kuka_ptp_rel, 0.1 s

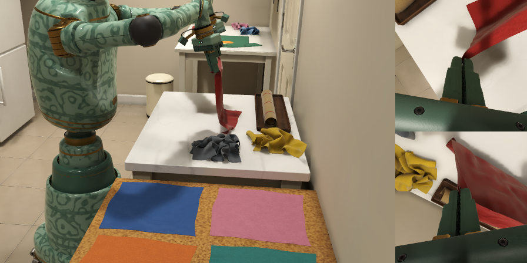R joints 111 27 -90 97 118 -107 58, 550 -100 1058, 30 0 -95, -68 71 -22, 2. L joints 96 31 -69 101 119 -128 65, 547 139 1061, 31 1 -95, -67 -70 -22, 2. Torso joints 294. Base. Camera 629 -1650 1461, -8 92 -38, 100 9 2

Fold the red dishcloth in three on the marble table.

R: PTP_REL {A1 -0.60, A2 0.27, A3 -0.56, A4 1.18, A5 0.10, A6 0.35, A7 0.97}
R: GRIP(0.0)
L: PTP_REL {A1 -1.44, A2 0.51, A3 0.28, A4 1.48, A5 -0.10, A6 -0.08, A7 0.88}
L: GRIP(4.0)
